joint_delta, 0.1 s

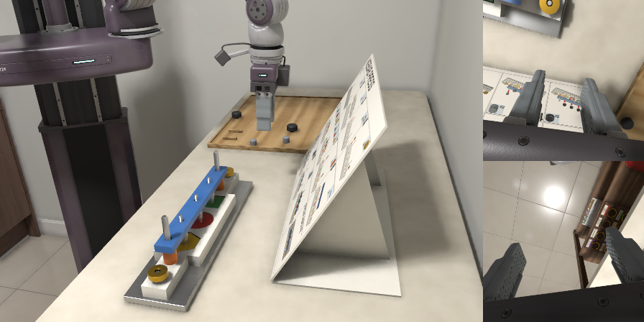R joints -16 -10 35 111 0 44 16, 332 -109 310, 0 0 -100, 0 100 0, 94. L joints 43 33 21 105 3 23 21, 324 428 149, -2 -4 -100, -92 40 0, 43. Torso joints 844. Base. Camera 1166 206 465, -89 17 -42, 22 97 -6

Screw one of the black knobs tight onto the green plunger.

R499500500500499500501500 L562513498482461502279500 B500500500
